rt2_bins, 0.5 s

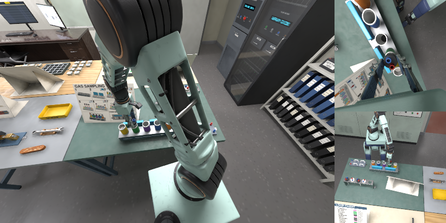R 406 214 191, 0 0 -100, -94 34 0, 44. Base. Head -16 52. Camera -8 114 754, 59 -17 -79, -28 -96 0

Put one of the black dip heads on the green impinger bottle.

0 127 128 118 128 128 128 199 128 128 128 128 128
